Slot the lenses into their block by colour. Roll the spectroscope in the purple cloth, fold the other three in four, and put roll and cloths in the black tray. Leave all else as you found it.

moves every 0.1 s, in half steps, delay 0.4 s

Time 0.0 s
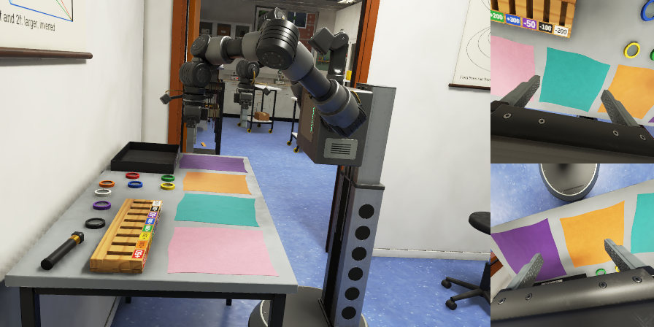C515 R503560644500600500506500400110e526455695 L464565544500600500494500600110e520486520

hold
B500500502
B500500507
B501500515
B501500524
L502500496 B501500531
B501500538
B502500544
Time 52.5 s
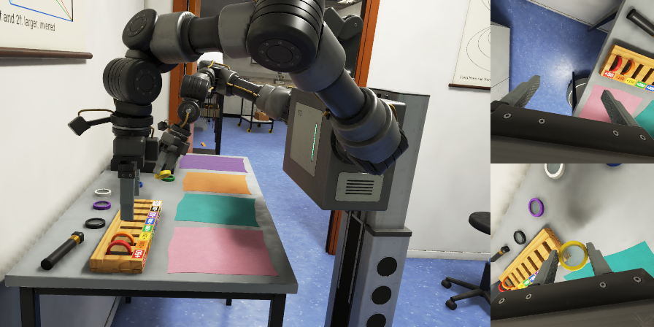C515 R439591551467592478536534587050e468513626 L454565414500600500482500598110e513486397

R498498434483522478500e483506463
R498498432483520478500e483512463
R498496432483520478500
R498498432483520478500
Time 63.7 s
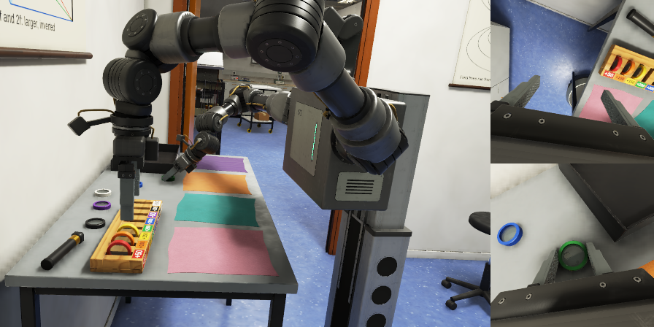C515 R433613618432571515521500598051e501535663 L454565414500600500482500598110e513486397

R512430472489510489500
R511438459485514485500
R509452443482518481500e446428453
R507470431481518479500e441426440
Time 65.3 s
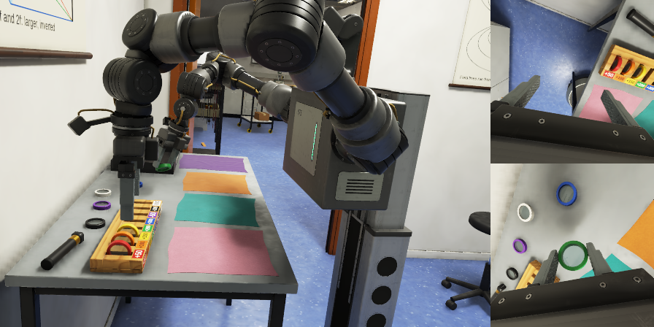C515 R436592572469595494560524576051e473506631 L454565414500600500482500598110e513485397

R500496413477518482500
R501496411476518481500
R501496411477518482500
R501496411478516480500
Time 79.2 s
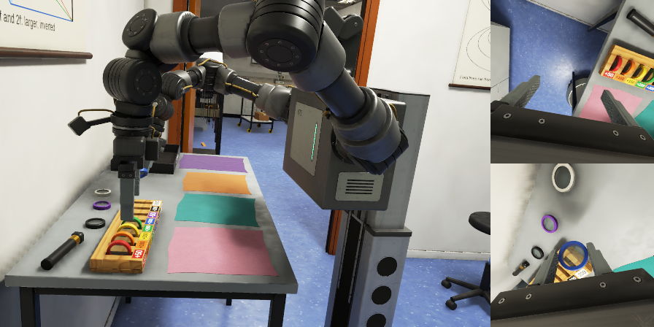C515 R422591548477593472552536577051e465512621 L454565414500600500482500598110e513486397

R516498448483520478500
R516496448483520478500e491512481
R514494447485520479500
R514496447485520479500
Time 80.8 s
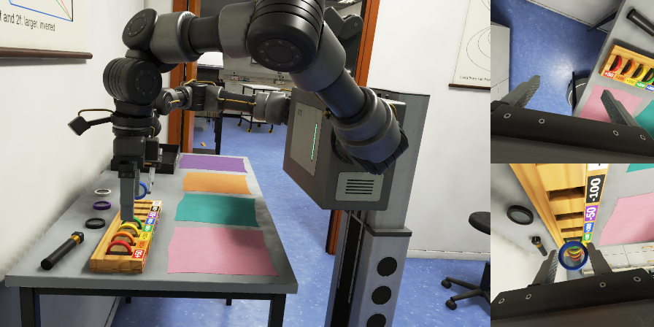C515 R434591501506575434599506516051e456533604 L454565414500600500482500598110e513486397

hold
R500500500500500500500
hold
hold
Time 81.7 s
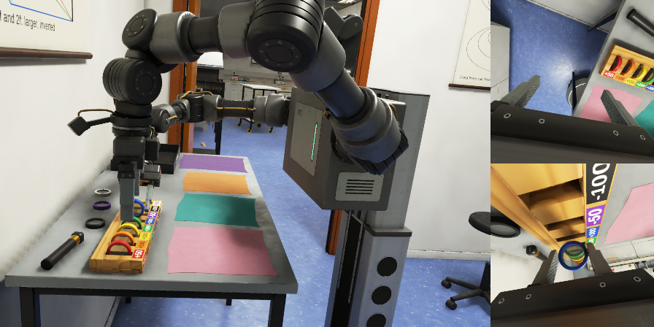C515 R435600495506571430600500509051e456541600 L454565414500600500482500598110e513486397

R500506500
R500506500
R502506501
R502506501
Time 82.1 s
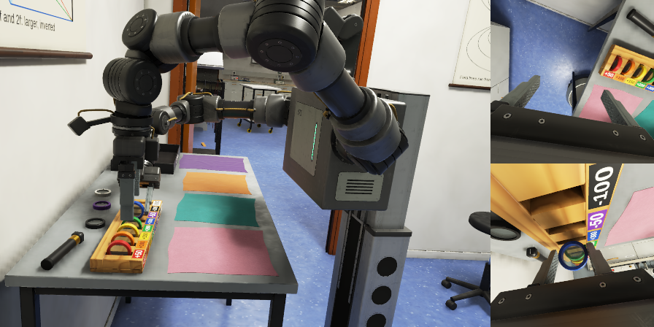C515 R434602495506571430600500509051e456542600 L454565414500600500482500598110e513486397

R500506500
R500506500
R500506500
R500504500
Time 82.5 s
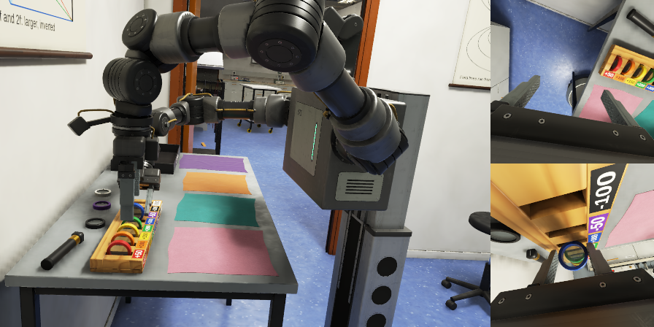C515 R435603495506571430600500509051e456543600 L454565414500600500482500598110e513486397

R500504500
hold
hold
hold
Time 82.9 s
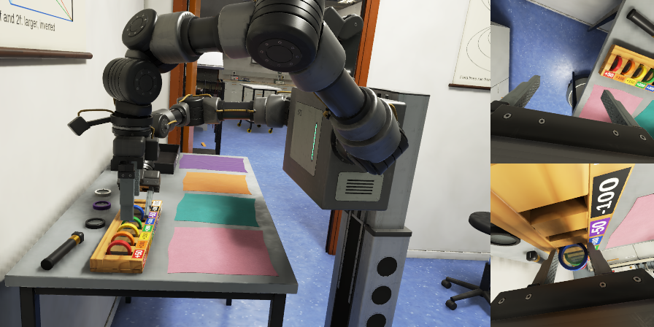C515 R434605495506571430600500509051e456544600 L454565414500600500482500598110e513486397

R502500501500500500522
hold
hold
hold
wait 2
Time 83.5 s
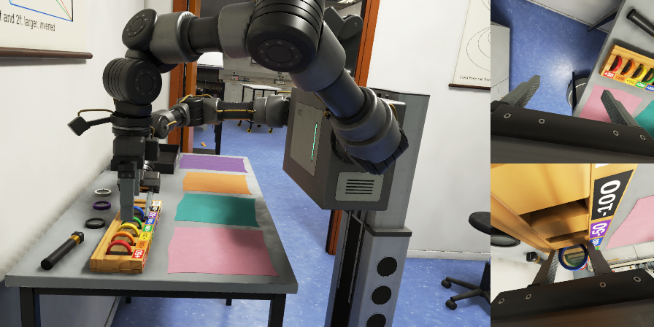C515 R434605495506571430600500509051e456544600 L454565414500600500482500598110e513486397

hold
hold
hold
hold
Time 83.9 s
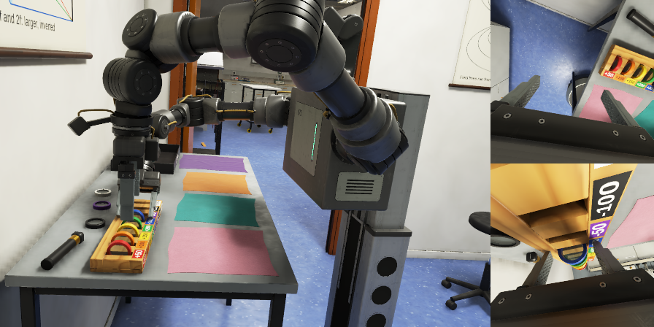C515 R435605495506571430600500509073e456545600 L454565414500600500482500598110e513486397

R500482504
R498466510499500502500
R495450517499496506500
R494444524500490511500
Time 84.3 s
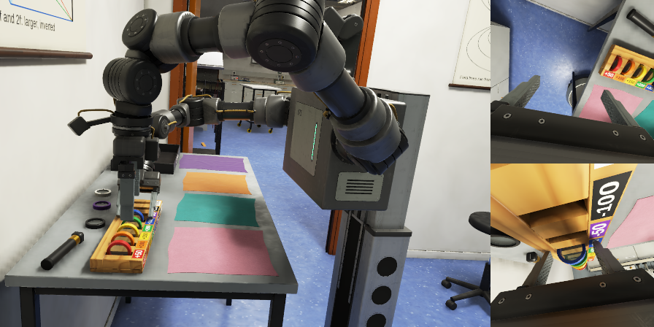C515 R435605495506571430600500509073e456545600 L454565414500600500482500598110e513486397

R491444527499486517500
R488456523500480522500
R486472522500478526500
R485484520500478526500e503474514
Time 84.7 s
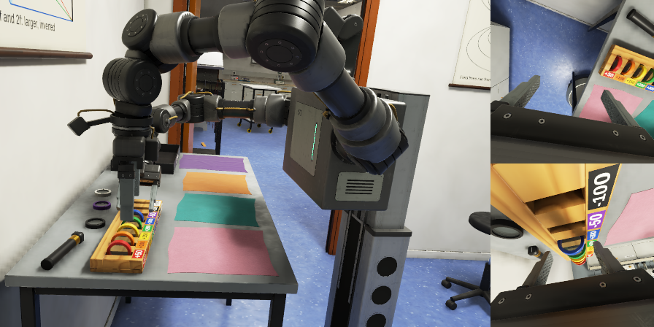C515 R434599497506571430599502510073e456541602 L454565414500600500482500598110e513486397

R484492517500478526500e503476512
R484496517501476529500
R484498517502476527500
R483494515500478526500
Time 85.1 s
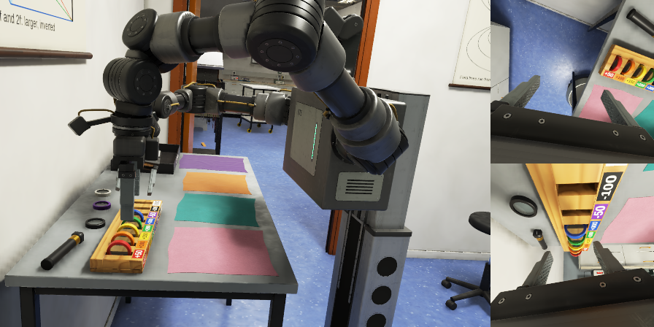C515 R432589502504571430596518523073e457534607 L454565414500600500482500598110e513486397

R485498515499478528500
R484498517501478529500
R484498517502478527500
R484496517502478527500
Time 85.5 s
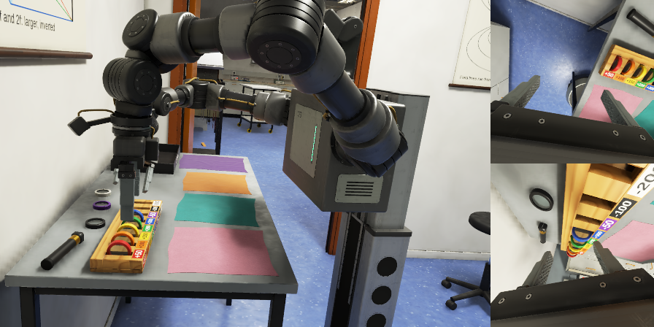C515 R428588506502572431584536540073e458529609 L454565414500600500482500598110e513486397

R484496517501478529500
R484496517501476529500
R484496517499476528500
R484496517500478526500
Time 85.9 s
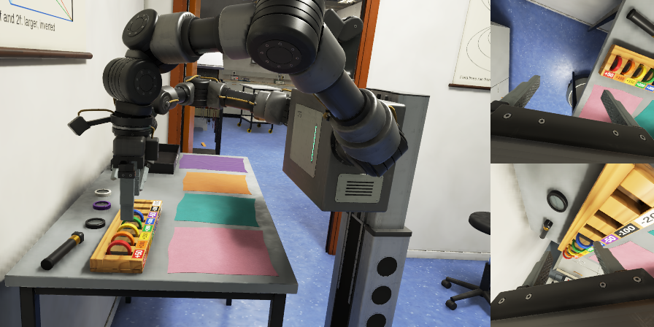C515 R425588510498572431567552553073e459527611 L454565414500600500482500598110e513486397

R485498515502478527500
R485496515501478529500
R485498515502478527500
R484500517502476527500
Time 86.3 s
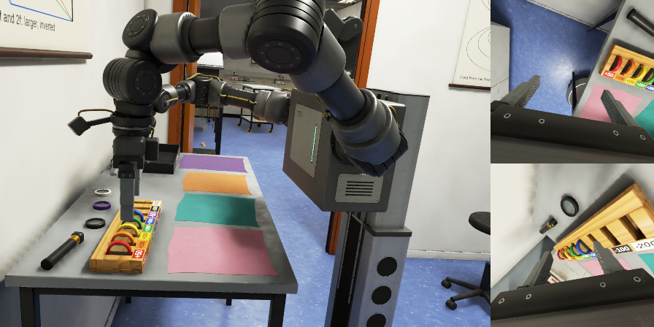C515 R421587513495572431545563563073e460525613 L454565414500600500482500598110e513486397

R484502517502476527500e503488508
R484504517504478528500
R484506517504478526500
R484510517506478527500
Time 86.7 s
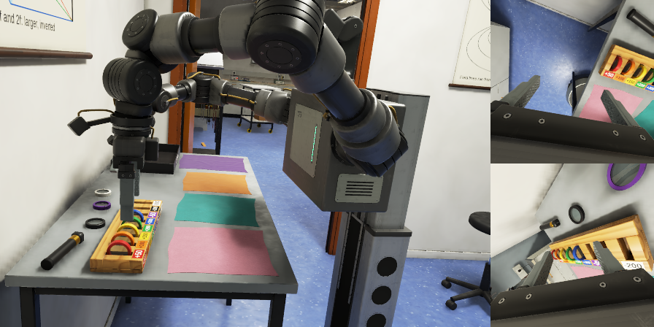C515 R418586517492572431520569569073e461524615 L454565414500600500482500598110e513486397

R484510517506478527500
R484510517506478527500
R484510517506476527500
R484510517505476528500
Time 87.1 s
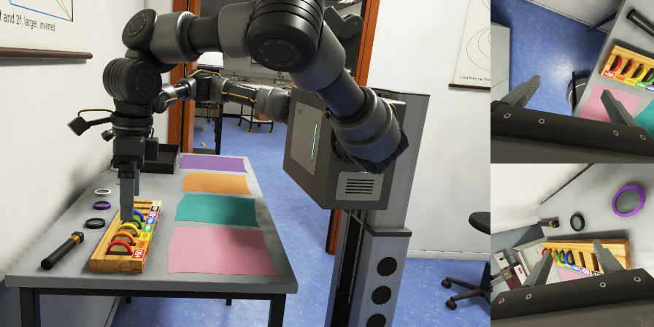C515 R414587521490572431493569572073e461522616 L454565414500600500482500598110e513486396

R484510517505478528500
R483508519504478526500
R484508517504478526500
R484510517506478527500
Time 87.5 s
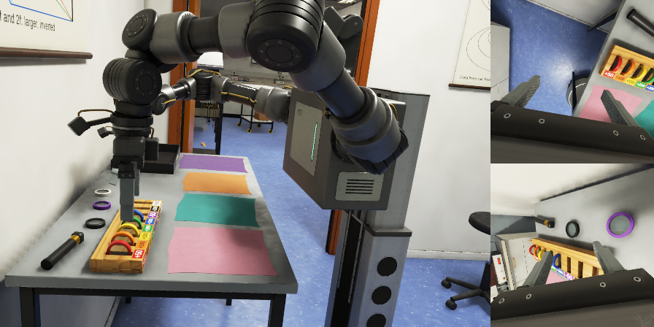C515 R411589524488573432467561572073e462521616 L454565414500600500482500598110e513486396

R484510517506478527500
R484510517506476527500
R484508517506476527500
R484510517506478527500
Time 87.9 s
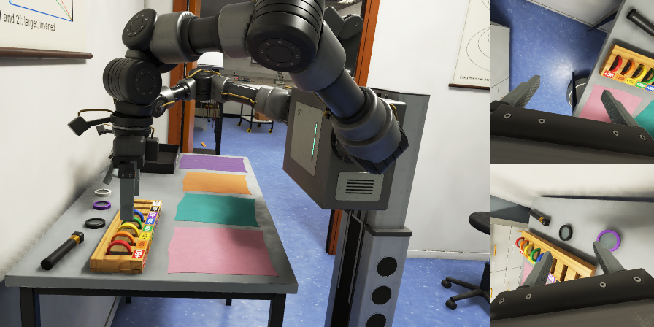C515 R407592528484572433444550566073e462521617 L454565414500600500482500598110e513486396

R486512513506478527500
R486518512506478527500
R486526503506478527500
R487538499507480525500
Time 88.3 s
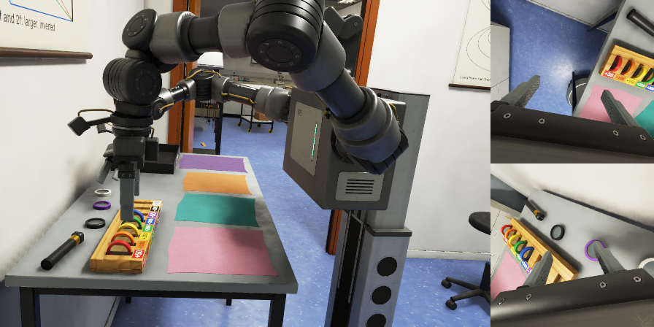C515 R404594532482572433424533556073e462521618 L454565414500600500482500598110e513486396

R491546492504482521500
R494554489504486517500
R495550491502492510500
R498540495502496505500
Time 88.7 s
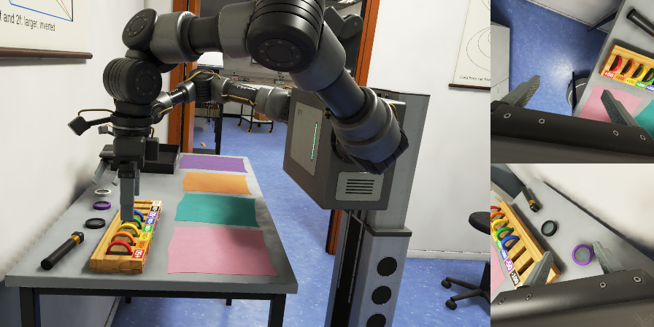C515 R400598534479571433411514543073e462523617 L454565414500600500482500598110e513486396

R501524498
R502512501
R500510500
R500510500
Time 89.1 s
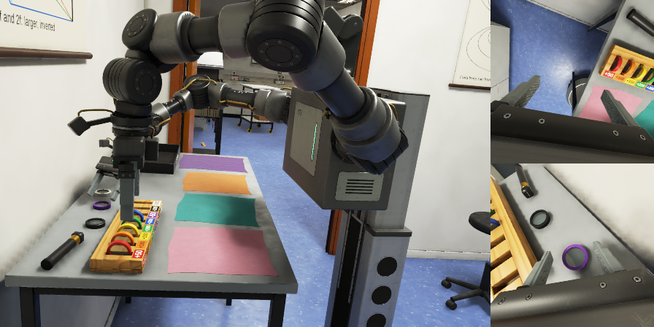C515 R399608532477571433406502534073e460529614 L454565414500600500482500598110e513486396

hold
hold
hold
hold
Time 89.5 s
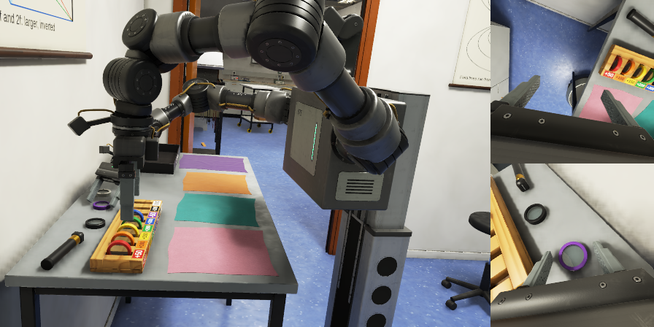C515 R399613532477571433406500533073e459532613 L454565414500600500482500598110e513486396

R500500500
R500500500500500500495
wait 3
R500500500500500500495
hold
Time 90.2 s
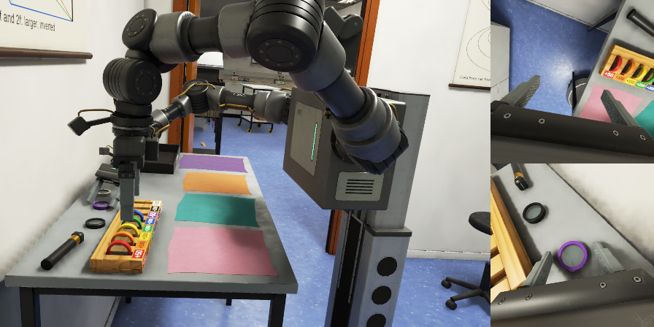C515 R399613532477571433406501533073e459532613 L454565414500600500482500598110e513486396

R500500500500500500495
hold
R500500500500500500495
hold
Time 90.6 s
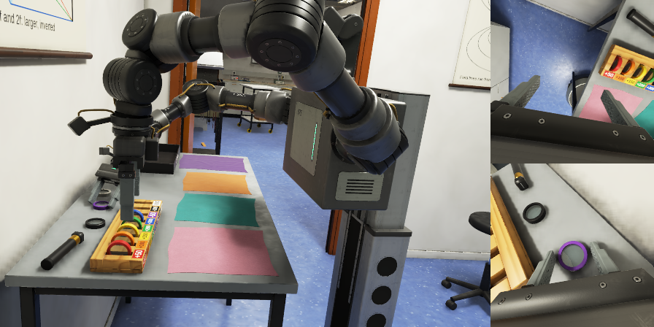C515 R399613532477571433406501533063e459532613 L454565414500600500482500598110e513486396

R502500501500500500495
hold
R500498500500500500495
hold
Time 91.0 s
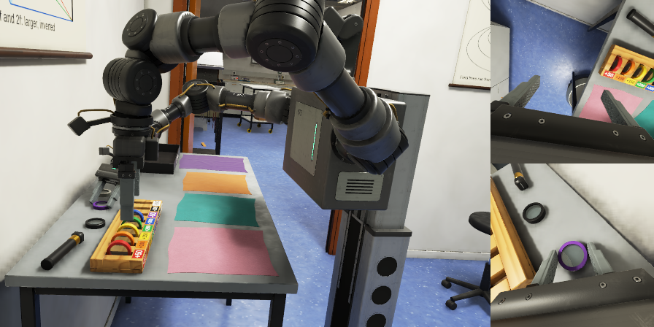C515 R398613532477571433406501533053e459532613 L454565414500600500482500598110e513486396

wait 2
R502484501
R501466503499502497500
R504448506498506495500
R507440509496508490500
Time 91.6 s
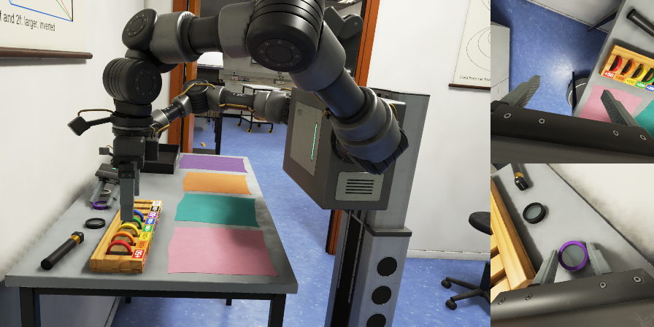C515 R399613532477571433406501533051e459532613 L454565414500600500482500598110e513486396

R508440512494514482500
R509448508494518478500
R512464503495520476500
R514476497494522473500
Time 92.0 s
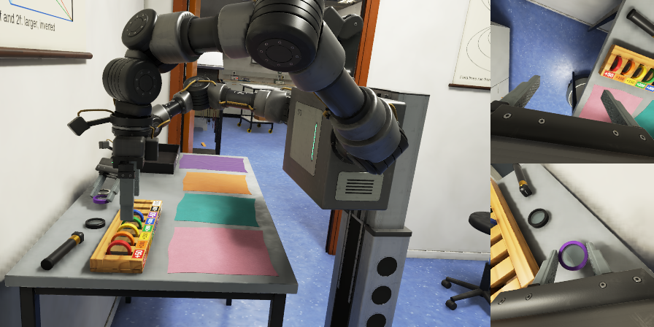C515 R399607532477571433406503535051e460528615 L454565414500600500482500598110e513486396

R516484494494522473500
R517488492494522473500
R515490489494522473500
R515492489495524472500
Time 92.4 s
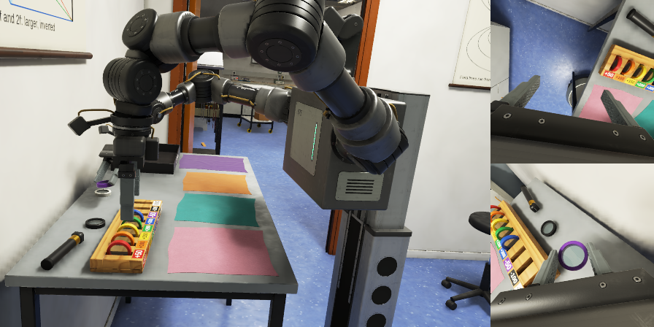C515 R401596534479571433413518546051e462523619 L454565414500600500482500598110e513486396

R515490489494522473500
R516490487494522473500
R516490487494522473500
R516490487496522474500
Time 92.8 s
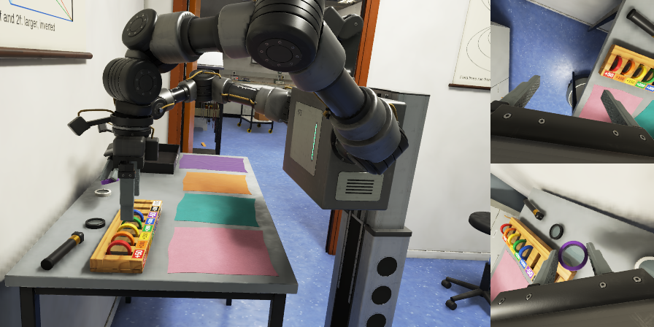C515 R404593532482572433428537559051e463522619 L454565414500600500482500598110e513486396

R517492490496522472500
R515490489494522473500
R515490489494522473500
R515488489494524473500
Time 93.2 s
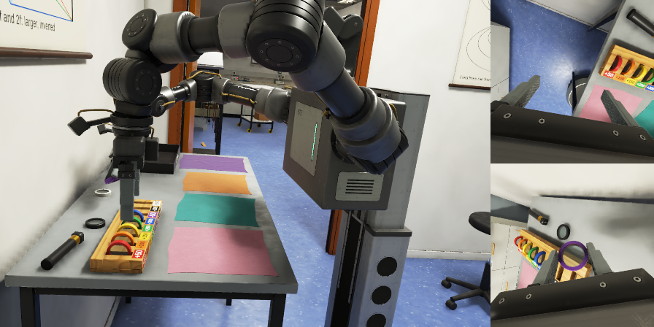C515 R408591530485572432448552567051e463523619 L454565414500600500482500598110e513486396

R516490487494524473500
R516490487494522473500
R516490487496522474500
R517492490496522472500
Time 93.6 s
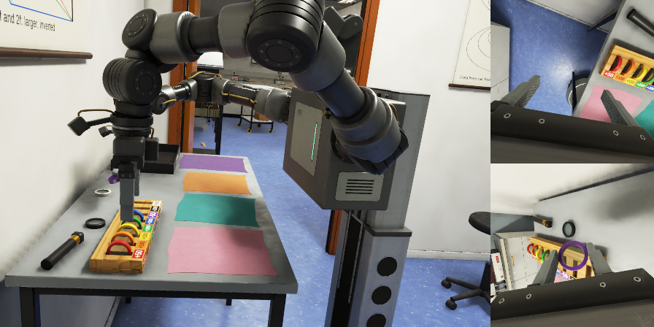C515 R411589527488572432472563572051e463524620 L454565414500600500482500598110e513486396

R515494489496522472500
R515498489496522472500
R515500489498522473500
R515502489500522474500
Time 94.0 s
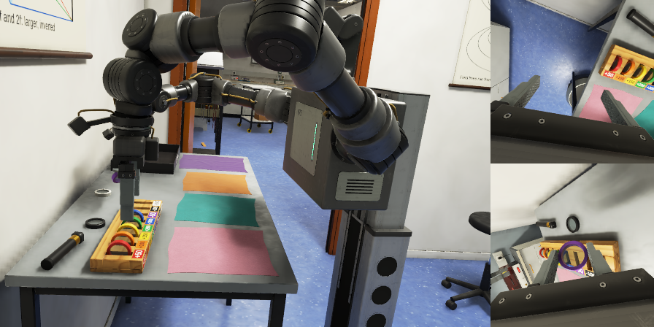C515 R414587525490571431498569572051e463525620 L454565414500600500482500598110e513486396

R515502489500522474500
R515504489498524473500
R515502489498524473500e498504495
R517502490499522471500e497502497
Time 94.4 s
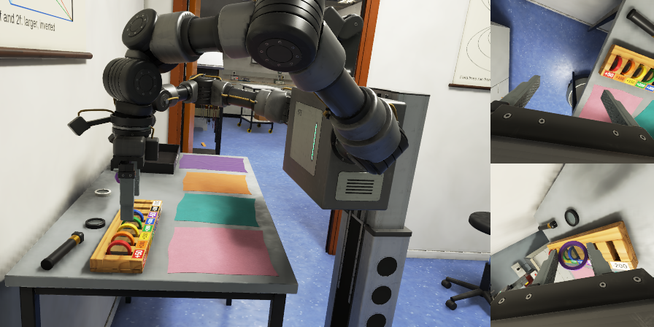C515 R418586523493572430524569568051e462526619 L454565414500600500482500598110e513486396

R517502490500522474500e498504495
R515504489500522474500e497508497
R515502489498522473500e499508493
R515502489499522471500
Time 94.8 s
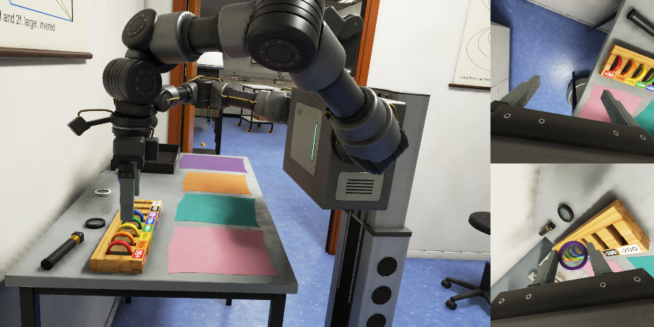C515 R421587520495572431549562561051e462528618 L454565414500600500482500598110e513485396

R515502489499522471500
R516502487498522473500
R516504487500522474500
R515504489501522472500
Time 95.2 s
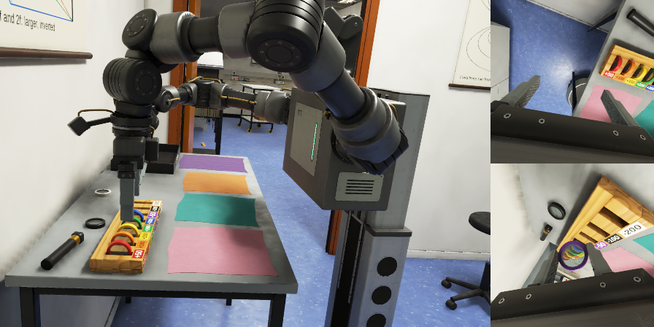C515 R424588518499572431570550551051e461529617 L454565414500600500482500598110e513486397

R515502489499524471500
R516504487498524473500
R517512481500522474500
R515522476500520474500
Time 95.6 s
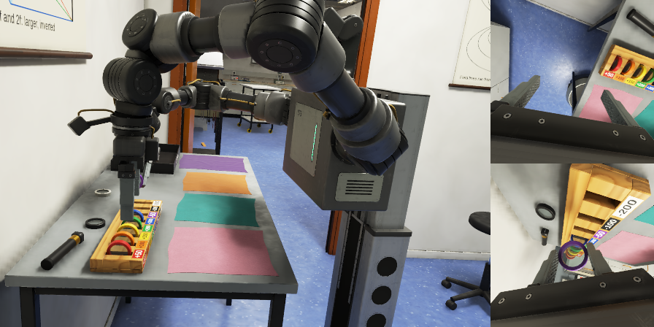C515 R428588515502572431586534537051e461532616 L454565414500600500482500598110e513486397

R512534472500518478500
R509540473501514483500
R508540482500510489500
R505532489501506494500
